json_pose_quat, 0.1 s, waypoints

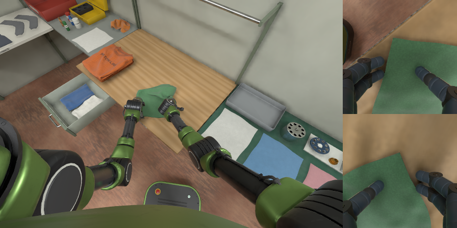R 614 87 820, 10 1 -99, -99 12 -10, 49, tips 0 -33 146, 12 32 146, -12 32 147. L 593 287 820, 11 1 -99, 96 25 11, 47, tips 0 32 146, 12 -32 146, -12 -32 147. Base. Head 8 60. Camera 98 10 1719, 49 7 -87, 14 -99 0
{"right": {"position": [0.614, 0.087, 0.820], "rotation": [0.040, -0.664, 0.746, -0.031], "gripper": 0.049, "thumb": [0.000, -0.033, 0.146], "index": [0.012, 0.032, 0.146], "middle": [-0.012, 0.032, 0.147]}, "left": {"position": [0.593, 0.287, 0.820], "rotation": [0.038, 0.612, 0.789, 0.038], "gripper": 0.047, "thumb": [0.000, 0.032, 0.146], "index": [0.012, -0.032, 0.146], "middle": [-0.012, -0.032, 0.147]}, "base": [0.000, 0.000, 0.000], "head": [0.139, 1.049]}

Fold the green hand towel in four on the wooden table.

{"right": {"position": [0.615, 0.087, 0.817], "rotation": [0.036, -0.662, 0.748, -0.031], "gripper": 0.047, "thumb": [0.000, -0.031, 0.146], "index": [0.012, 0.031, 0.146], "middle": [-0.012, 0.030, 0.147]}, "left": {"position": [0.593, 0.287, 0.817], "rotation": [0.037, 0.612, 0.789, 0.035], "gripper": 0.044, "thumb": [0.000, 0.029, 0.146], "index": [0.012, -0.030, 0.147], "middle": [-0.012, -0.030, 0.147]}, "head": [0.137, 1.049]}
